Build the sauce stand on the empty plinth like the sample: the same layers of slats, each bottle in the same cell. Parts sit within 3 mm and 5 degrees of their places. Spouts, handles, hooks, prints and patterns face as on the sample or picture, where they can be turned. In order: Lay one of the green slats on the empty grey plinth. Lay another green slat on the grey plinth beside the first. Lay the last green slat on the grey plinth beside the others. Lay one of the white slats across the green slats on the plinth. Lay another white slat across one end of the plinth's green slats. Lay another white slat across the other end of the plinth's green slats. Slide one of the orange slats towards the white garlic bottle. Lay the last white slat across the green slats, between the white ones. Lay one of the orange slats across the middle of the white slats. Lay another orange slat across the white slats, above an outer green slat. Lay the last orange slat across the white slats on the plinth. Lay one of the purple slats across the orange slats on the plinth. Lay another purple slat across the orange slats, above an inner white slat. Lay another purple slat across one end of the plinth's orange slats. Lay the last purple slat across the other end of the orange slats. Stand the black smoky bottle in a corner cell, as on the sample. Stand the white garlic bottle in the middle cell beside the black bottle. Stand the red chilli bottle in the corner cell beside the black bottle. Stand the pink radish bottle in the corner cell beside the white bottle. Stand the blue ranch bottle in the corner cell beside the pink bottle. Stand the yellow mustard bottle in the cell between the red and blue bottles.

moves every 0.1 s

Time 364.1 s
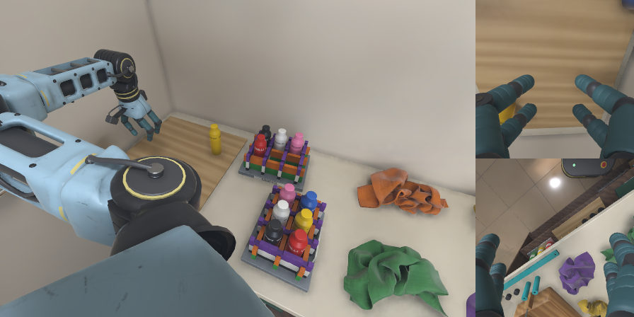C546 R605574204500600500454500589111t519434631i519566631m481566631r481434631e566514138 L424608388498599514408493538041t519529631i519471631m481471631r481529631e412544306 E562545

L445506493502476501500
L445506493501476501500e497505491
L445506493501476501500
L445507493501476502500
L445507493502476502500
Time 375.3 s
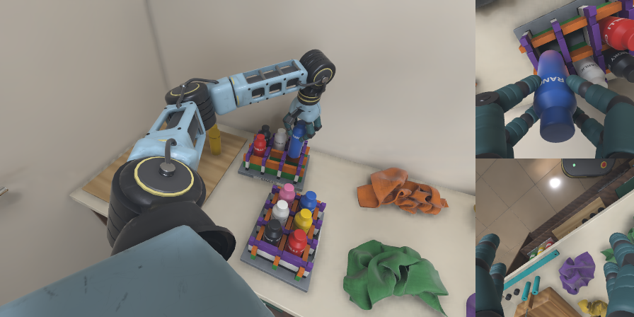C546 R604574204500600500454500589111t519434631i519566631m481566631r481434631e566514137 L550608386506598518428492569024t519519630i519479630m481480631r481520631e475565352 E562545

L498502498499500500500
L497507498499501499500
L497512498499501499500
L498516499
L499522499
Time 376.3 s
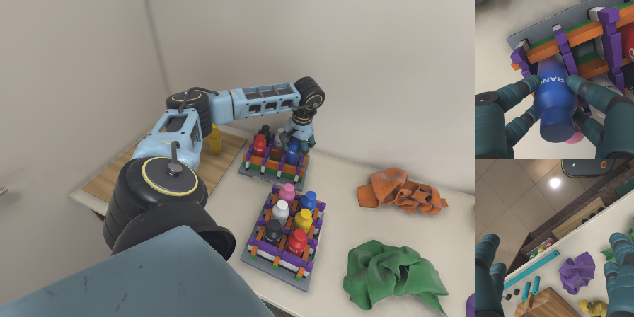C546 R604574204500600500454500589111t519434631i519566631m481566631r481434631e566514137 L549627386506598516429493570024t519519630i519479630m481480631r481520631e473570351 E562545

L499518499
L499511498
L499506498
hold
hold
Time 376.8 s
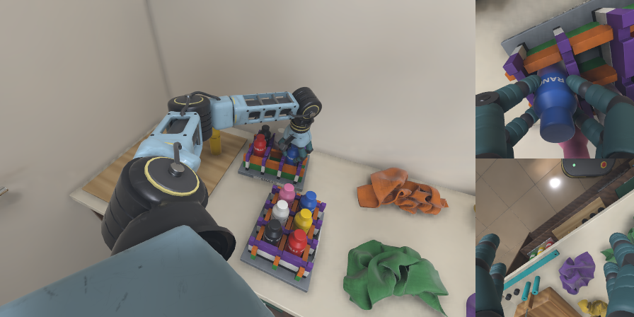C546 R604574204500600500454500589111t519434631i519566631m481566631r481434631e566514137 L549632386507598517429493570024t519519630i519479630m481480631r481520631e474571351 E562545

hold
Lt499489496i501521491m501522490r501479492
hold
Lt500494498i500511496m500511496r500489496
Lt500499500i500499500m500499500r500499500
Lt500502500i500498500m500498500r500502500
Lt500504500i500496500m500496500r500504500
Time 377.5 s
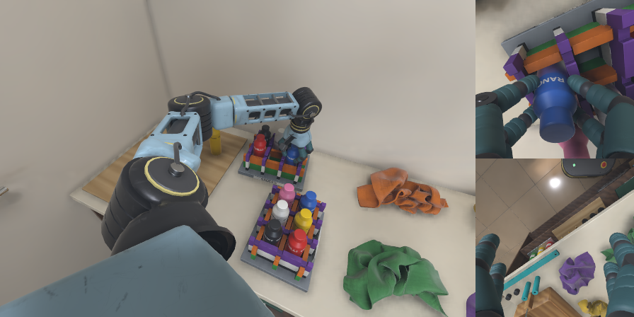C546 R604574204500600500454500589111t519434631i519566631m481566631r481434631e566514138 L549632386507598517429493570028t519521630i519477630m481478631r481522631e474571351 E562545

Lt500506500i500495500m500495500r500505500
Lt500506500i500494500m500494500r500506500
Li500498500m500496500r500504500
Lm500498500r500502500
L500496499t499500500
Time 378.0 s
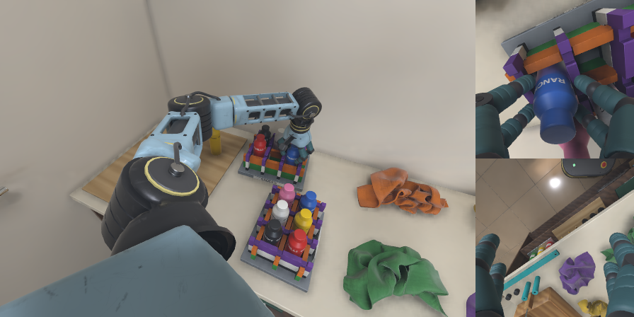C546 R604574204500600500454500589111t519434631i519566631m481566631r481434631e566514138 L549632386507598517429493570039t519528630i519472630m481472631r481528631e474571351 E562545

L500490499t499500501i500500501
L499478499e500491502
L498464500
L497452500
L494444501499499500500
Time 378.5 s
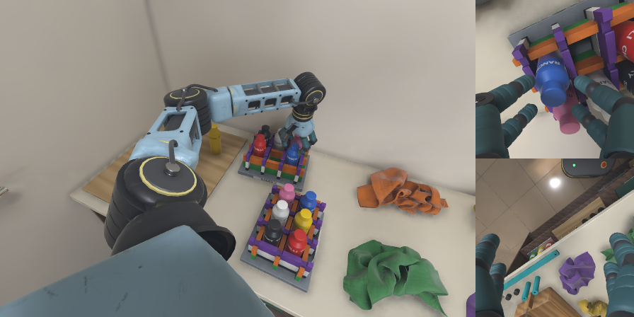C546 R604575204500600500454500589111t519434631i519566631m481566631r481434631e566514137 L549620386507598517429493570039t518528631i519472631m481472631r481528631e473568351 E562545

L489448503
L483460507499498501500
L472476512498496501500
L460488517497495501500
L449496522496493501500
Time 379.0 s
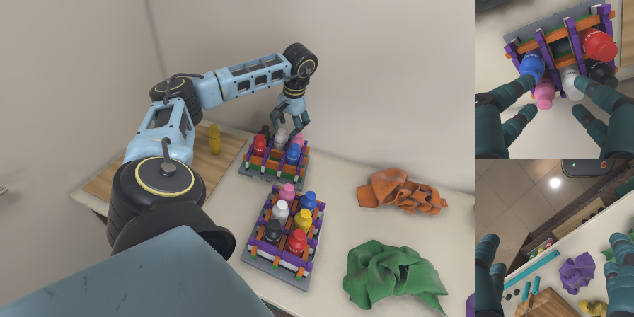C546 R604575204500600500454500589111t519434631i519566631m481566631r481434631e565514138 L538607391505599514426495567039t518528631i519472631m481472631r481528631e467562352 E562545

L441500525496493502500
L438502526496492502500
L437502526496492502500
L437503526496492501500
L437503526496492501500
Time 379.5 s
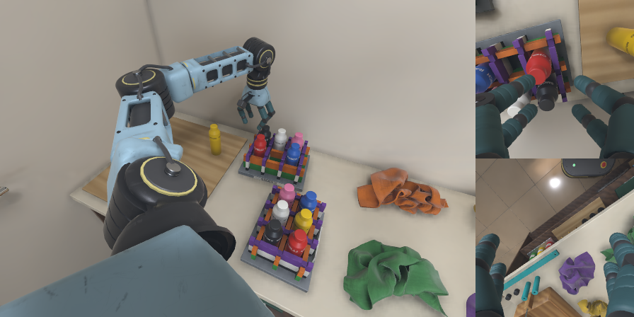C546 R604574204500600500454500589111t519434631i519566631m481566631r481434631e566514138 L513608403502600508419497558039t518528631i519472631m481472631r481528631e454557349 E562545

L437505526496492501500
L437506526496492501500
L439508525496492501500
L443510524497492501500
L450513521497493501500
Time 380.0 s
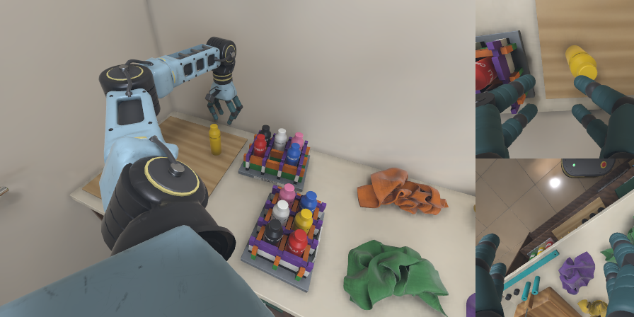C546 R604574204500600500454500589111t519434631i519566631m481566631r481434631e566514138 L487611414501600502412500548039t518528631i519472631m481472631r481528631e448554347 E562545

L459518517498495501500
L470520511499497501500
L484519505500498501500
L493513501
L498507499
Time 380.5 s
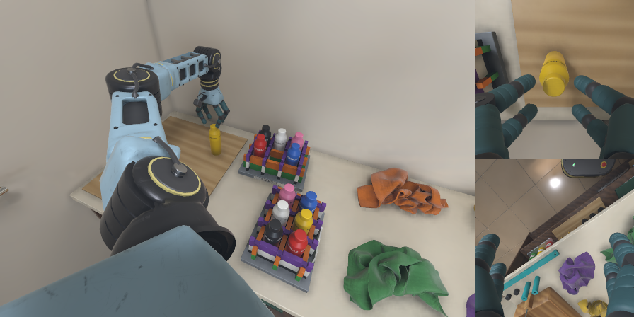C546 R604574204500600500454500589111t519434631i519566631m481566631r481434631e566514137 L478619418500600500410500545039t518528631i519472631m481472631r481528631e450555347 E562545

hold
hold
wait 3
L501499498
hold
hold
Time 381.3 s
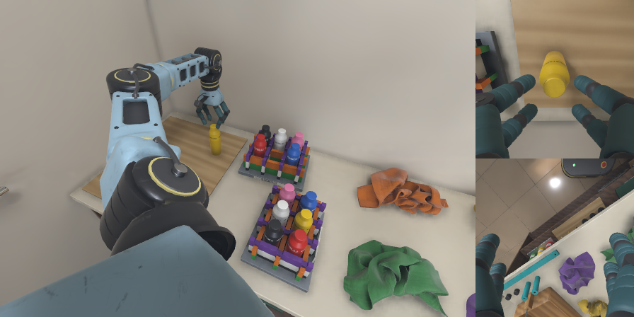C546 R604574204500600500454500589111t519434631i519566631m481566631r481434631e566514138 L478620418500600500410500545039t518528631i519472631m481472631r481528631e450556347 E562545

hold
hold
L499502498
L499507497
L499515497
L499521497500499500500
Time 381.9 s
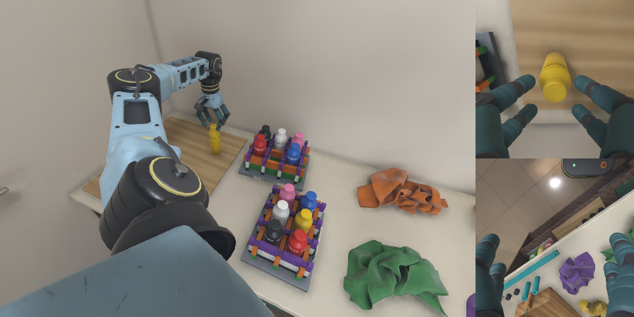C546 R604574204500600500454500589111t519434631i519566631m481566631r481434631e566514138 L478623418500600500410500545039t518528631i519472631m481472631r481528631e450556347 E562545

L499524497
L500524498
L499519498
L500514498
L499507498500500500500
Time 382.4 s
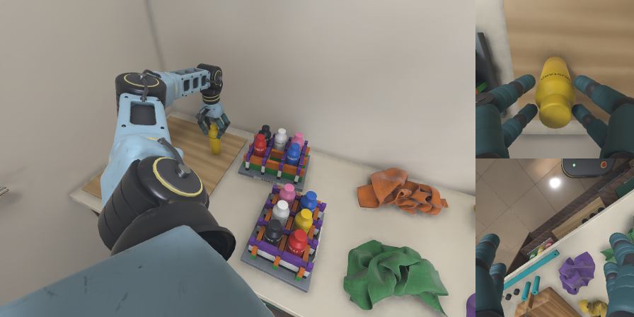C546 R604574204500600500454500589111t519434631i519566631m481566631r481434631e566514137 L478632418500600500410500544039t518528631i519472631m481472631r481528631e451558348 E562545

hold
hold
L500499499
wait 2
Lt500495500i500505500m500504500r500495500
hold
Lt500495500i500505500m500504500
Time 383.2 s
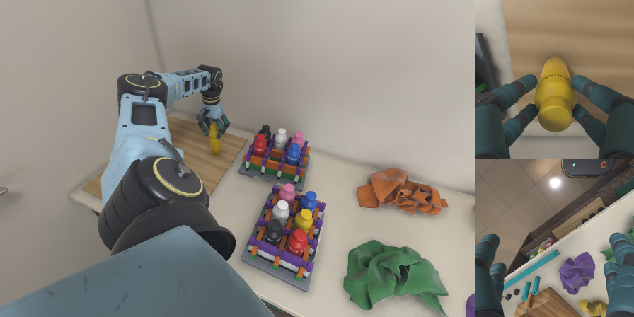C546 R604574204500600500454500589111t519434631i519566631m481566631r481434631e566514138 L478632418500600500410500544033t518524631i519475631m481475631r481525631e452559348 E562545

Lt500495500i500505500m500504500r500496500
Lt500495500i500505500m500504500r500496500
Lt501500500i500502500m500499500r500499500
Lt500494498i500509497m500508498r500492498
Lt500488496i500518494m500517495r500484495
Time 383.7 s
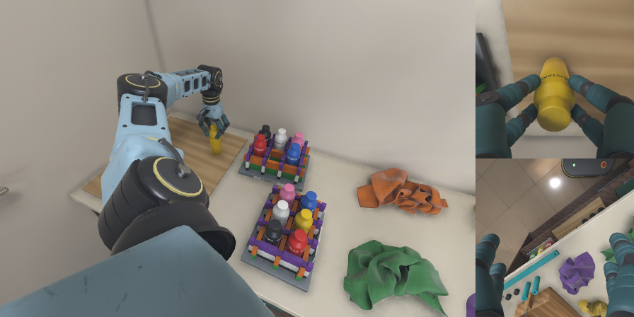C546 R604574204500600500454500589111t519434631i519566631m481566631r481434631e566514138 L478632418500600500410500544026t519521631i519478631m481477631r481522631e452559348 E562545

Lt500484494i500523490m500523491r500477491
hold
hold
Lt499487495m500521492
L499495498
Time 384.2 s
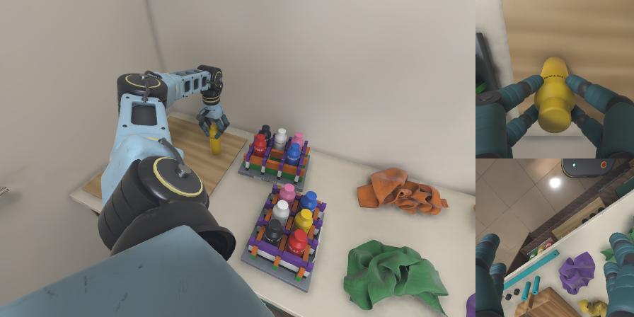C546 R604574204500600500454500589111t519434631i519566631m481566631r481434631e566514137 L478632418500600500410500544021t519518630i519481630m481479630r481521631e452559348 E562545

L500489498
L501477498
L504463497
L510451494
L518443490
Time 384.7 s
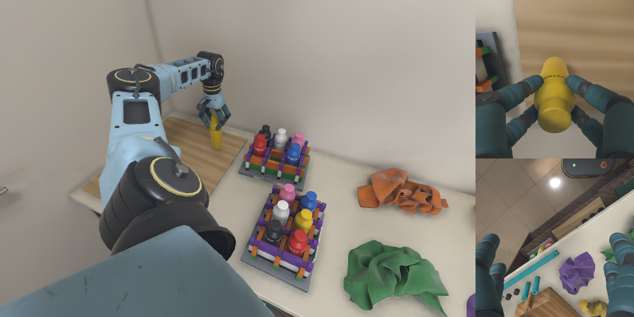C546 R604574204500600500454500589111t519434631i519566631m481566631r481434631e566514137 L480620417500600500410500544021t519518630i519481630m481479630r481521631e450556347 E562545

L526441486500499500500
L534444483
L542450481500498500500
L547456478500498500500
L552461476500498500500
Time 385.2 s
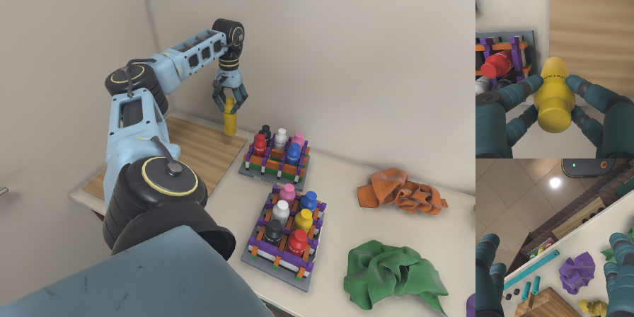C546 R604574204500600500454500589111t519434631i519566631m481566631r481434631e566514138 L496598410500600500409500542021t519518630i519481630m481479630r481521631e451554348 E562545

L554465475500498499500
L557470474500498499500e532507510
L558473473500498499500e536506510
L558481472500498500500e539504509
L558491472500498500500
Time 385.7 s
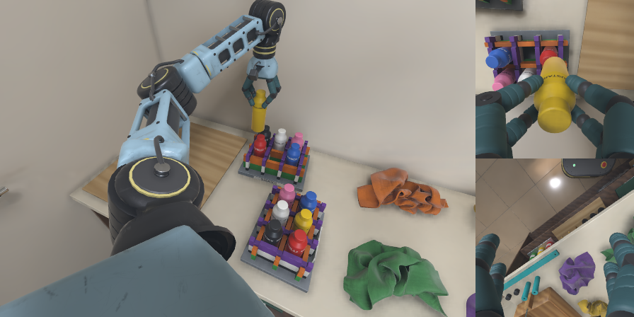C546 R604575204500600500454500589111t519434631i519566631m481566631r481434631e566514137 L520587399500600500408500539021t519518630i519481630m481479630r481521631e464557351 E562545

L552507475500498500500
L543527479
L529540485
L516545491500499499500
L506540495
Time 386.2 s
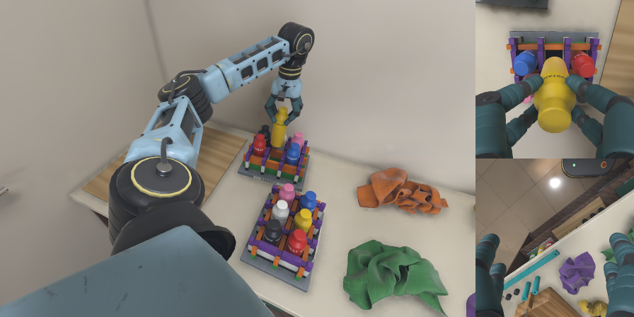C546 R604574204500600500454500589111t519434631i519566631m481566631r481434631e565514137 L535600392499600500407499537021t519518630i519481630m481479630r481521631e472562352 E562545

L501529498
L499517499t499488496i501520492m501521492r501479491
L499508498
L499502498
hold
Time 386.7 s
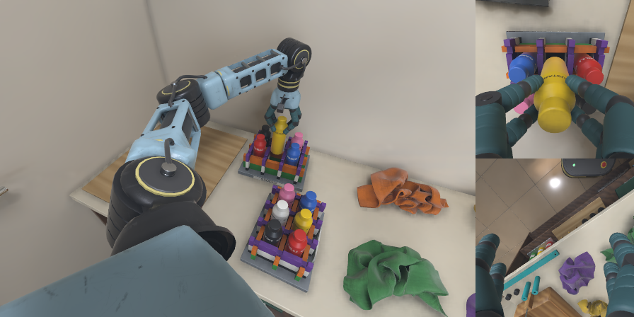C546 R604574204500600500454500589111t519434631i519566631m481566631r481434631e566514137 L536607392500600500407500537021t519518630i519481630m481479630r481521631e471564352 E562545

Li501520492m501521492r501479491
Li501520492m501521492r501479491
Li501520492m501521492r501479491
Li501520492m501521492r501479491
L499501499i501520492m501522492r501479491
L499504499i501520492m501522492r501478491
L498509499i501520492m501522492r501478491
L498513499i501520492m501522491r501478491
L499519498i501520492m501522491r501478491
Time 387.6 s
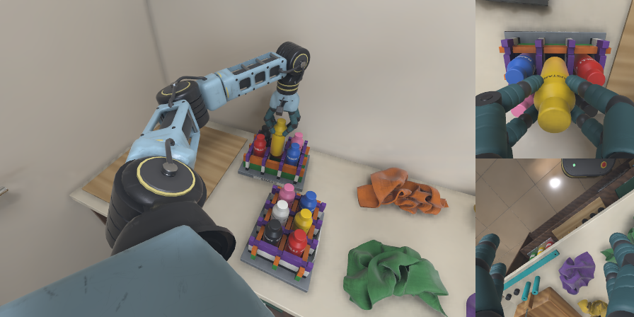C546 R604574204500600500454500589111t519434631i519566631m481566631r481434631e566514137 L535610392500600500407500537021t519518630i519481630m481479630r481521631e470564352 E562545

L499526498i501520492m501522491r501478491
L499532498i502520492m502522491r502478491
L499536499i502520492m502522491r502478491
L499534499i502520492m502522491r502478491
L499529499i502520492m502522491r502478491
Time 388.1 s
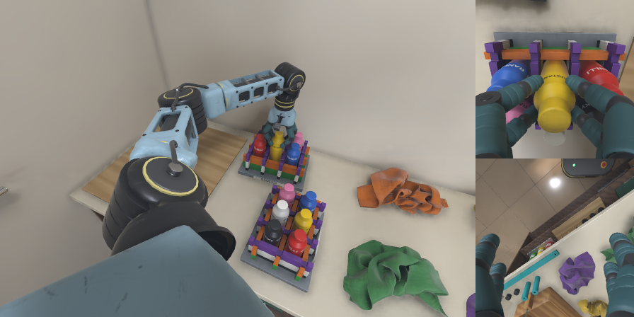C546 R604574204500600500454500589111t519434631i519566631m481566631r481434631e566514137 L535623392500600500407500537021t519518630i519481630m481479630r481521631e470568351 E562545

L499521498i502520492m502522491r502478491
L499514498i502520492m502522491r502478491
L499508498i502520492m502522491r502478491
Li502520492m502522491r502478491
L500500499i502520492m502522491r502478491
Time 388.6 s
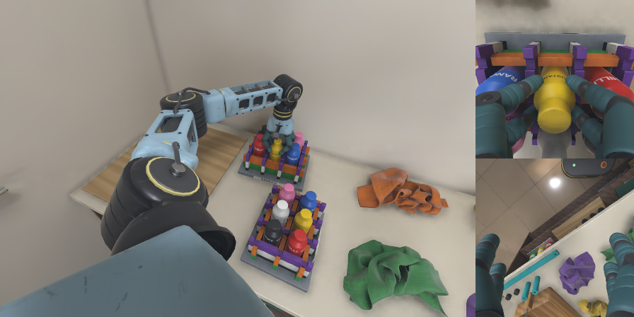C546 R604574204500600500454500589111t519434631i519566631m481566631r481434631e566514137 L535630392500600500407500537021t519518630i519481630m481479630r481521631e470569351 E562545

Li502520492m502522491r502478491
Li502520492m502522491r502478491
Li502520492m502522491r502478491
L499501499t499491497i501515495m501517494r501483494
Lt500497499i501505498m501506498r501494498
Lt500501500i500499500m500499500r500501500
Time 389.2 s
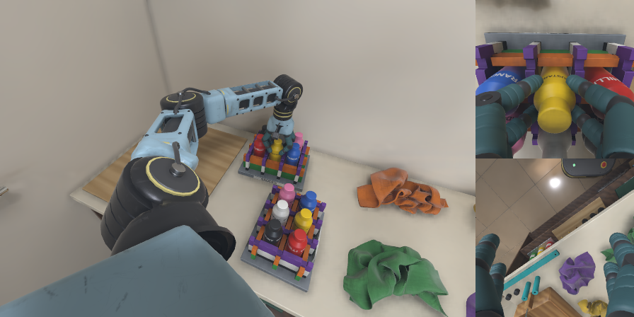C546 R604574204500600500454500589111t519434631i519566631m481566631r481434631e566514138 L535630392500600500407500537023t519519630i519480631m481478630r481522631e471570351 E562545

Lt500503500i500497500m500497500r500503500
Lt500505500i500495500m500495500r500505500
Lt499507500i500494500m500494500r500506500
Lt499507500i500495500r500505500
Lt500504500m500499500r500502500
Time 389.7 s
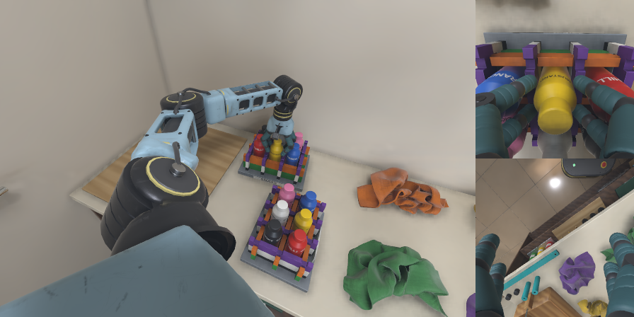C546 R604574204500600500454500589111t519434631i519566631m481566631r481434631e566514137 L535630392500600500407500537038t518528630i519473631m481472631r481528631e470570351 E562545

L499497499t500501500
L499492499r500499500
L499485499
L500475499
L500466499
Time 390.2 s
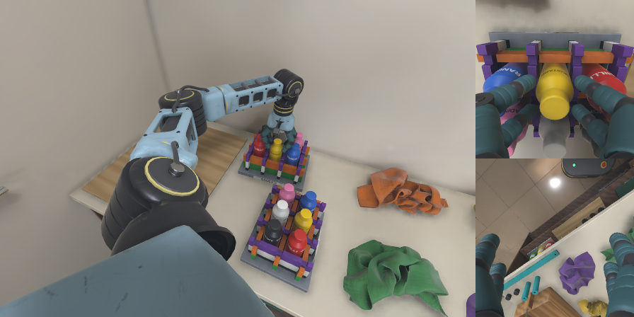C546 R604574204500600500454500589111t519434631i519566631m481566631r481434631e566514137 L535625392500600500407500537039t519528630i519472631m481472631r481528631e470568351 E562545

L500460499
L499458498
L496459492
L492464486
L487473478
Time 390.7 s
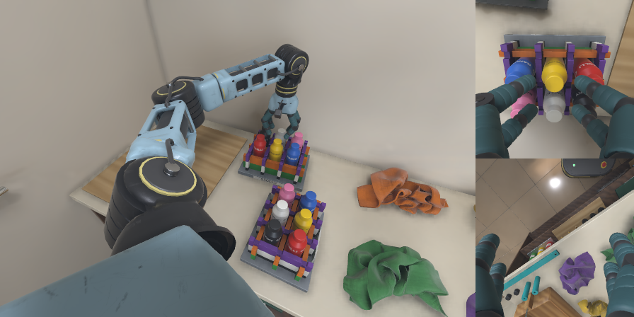C546 R604574204500600500454500589111t519434631i519566631m481566631r481434631e566514137 L534608390500600501407500537039t519528630i519472631m481472631r481528631e468564352 E562545

L485482472
L482489468
L482492466
L482492466
L482493466
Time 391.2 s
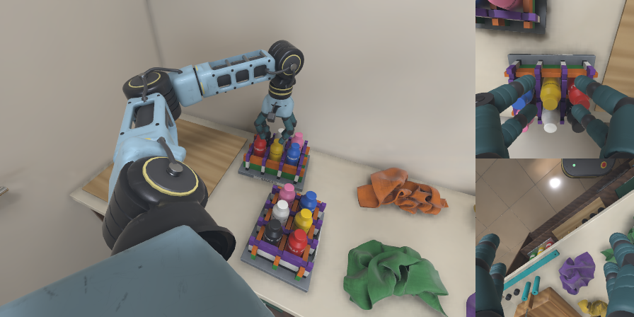C546 R604574204500600500454500589111t519434631i519566631m481566631r481434631e566514138 L527604377500600501407500537039t519528630i519472631m481472631r481528631e457559350 E562545

L485494472
L489496479
L493497487
hold
hold
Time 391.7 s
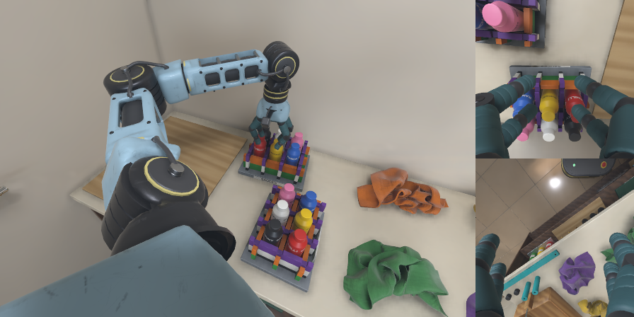C546 R604574204500600500454500589111t519434631i519566631m481566631r481434631e566514138 L523602370500600501407500537039t519528630i519472631m481472631r481528631e450554348 E562545

hold
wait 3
L504501502
L510502505
L519504511
L526506515
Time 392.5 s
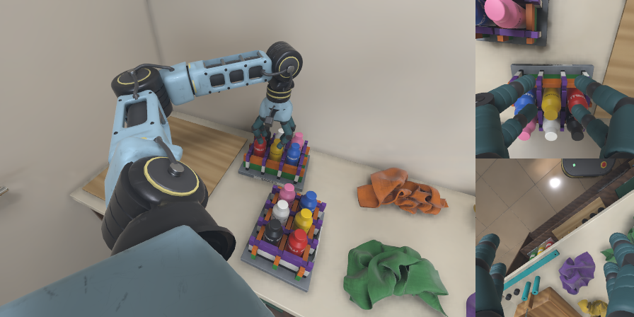C546 R604574204500600500454500589111t519434631i519566631m481566631r481434631e566514138 L526603372500600500407500537039t519528630i519472631m481472631r481528631e454557349 E562545

L530508518
L532508518
L531508518
L530509517
L529511517e537509502
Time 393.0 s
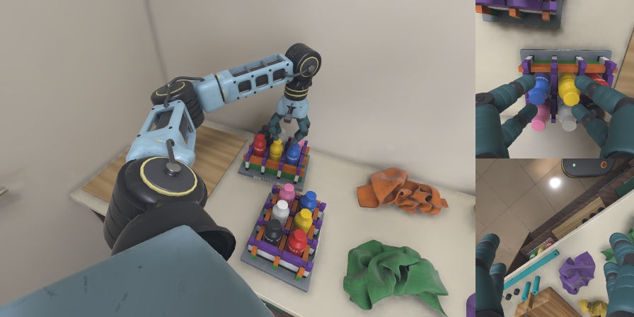C546 R604574204500600500454500589111t519434631i519566631m481566631r481434631e566514137 L539607380500600499407500537039t519528630i519472631m481472631r481528631e469565352 E562545

L528514516
L525519514
L520524511
L512523507
L505518503
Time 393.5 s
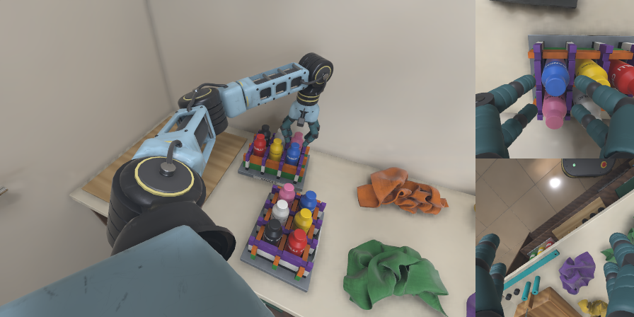C546 R604574204500600500454500589111t519434631i519566631m481566631r481434631e565514137 L549615386500600500407500537039t519528630i519472631m481472631r481528631e481568351 E562545

hold
L499504499
L499501499500500500500
hold
hold
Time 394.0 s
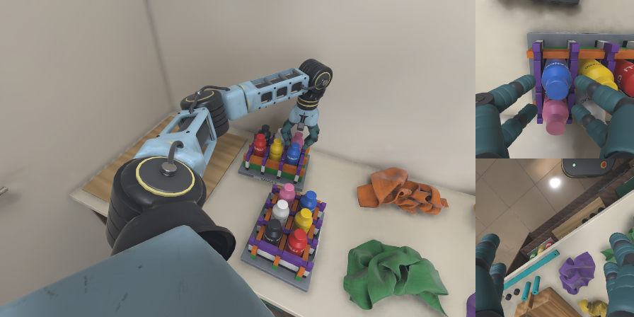C546 R604574204500600500454500589111t519434631i519566631m481566631r481434631e566514138 L550617386500600500407500537039t519528630i519472631m481472631r481528631e482569351 E562545

hold
hold
hold
L498499499
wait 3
L498503499
L498508499
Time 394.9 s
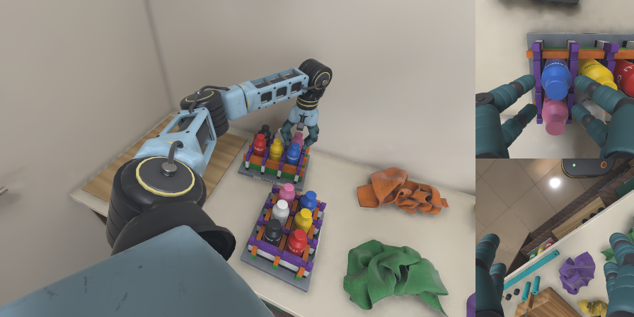C546 R604574204500600500454500589111t519434631i519566631m481566631r481434631e565514137 L550618386500600500407500537039t519528630i519472631m481472631r481528631e482569351 E562545

L497515500
L497521500
L498524499
L499525499
L499520499
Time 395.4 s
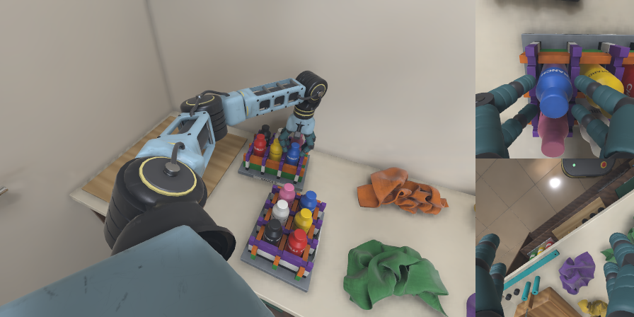C546 R604574204500600500454500589111t519434631i519566631m481566631r481434631e566514137 L549626386500600500407500537039t519528630i519472631m481472631r481528631e481571351 E562545

L499514499
L499507499
L499503499
hold
hold
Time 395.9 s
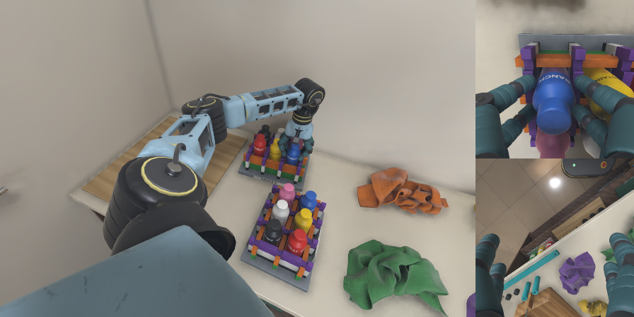C546 R604574204500600500454500589111t519434631i519566631m481566631r481434631e565514138 L549630386500600500407500537039t519528630i519472631m481472631r481528631e481573350 E562545

hold
Lt500496500i500504500m500504500r500496500
hold
Lt500496500i500504500r500496500
Lt500496500i500504500m500504500r500496500
Li500504500r500496500
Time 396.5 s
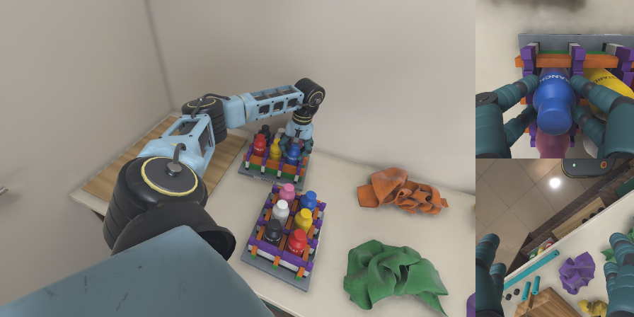C546 R604574204500600500454500589111t519434631i519566631m481566631r481434631e565514138 L549630386500600500407500537029t519522630i519477631m481476631r481523631e481573350 E562545

Lt500496500i500504500m500504500r500496500
Lt500501500i500501500m500501500r500499500
Lt500495498i500509497m500509497r500491497
Lt500490497i500518494m500518494r500482494
Lt500486495i500522491m500523491r500477491
Li500521492m500521492
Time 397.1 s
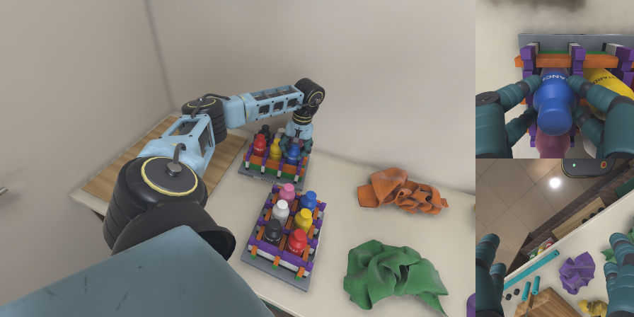C546 R604574204500600500454500589111t519434631i519566631m481566631r481434631e565514137 L549630386500600500407500537024t519520630i519480630m481479630r481521631e481573350 E562545

hold
L499498499
L499496499
hold
hold
hold
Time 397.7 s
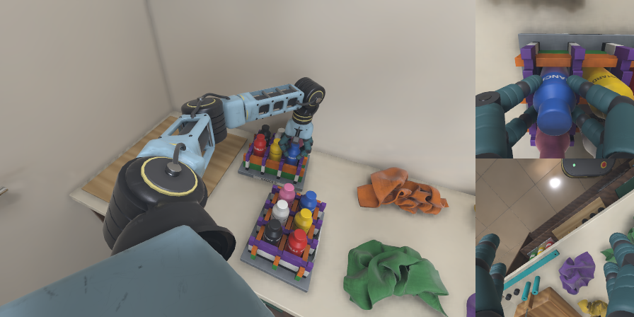C546 R604574204500600500454500589111t519434631i519566631m481566631r481434631e565514137 L549630386500600500407500537024t519520630i519480630m481479630r481521631e481572350 E562545

hold
L500499499
L502500499500499500500
L502501499
L501502499500499500500
hold
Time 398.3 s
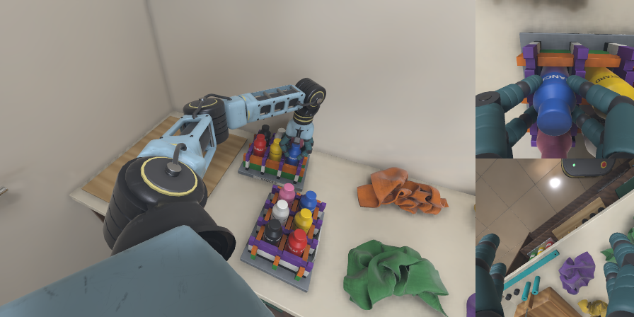C546 R604574204500600500454500589111t519434631i519566631m481566631r481434631e565514137 L550630386500600500407500536023t519520630i519480630m481479630r481521630e482573350 E562545

L499501499
hold
L499501499
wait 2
L499499499
L499497499
L500498500
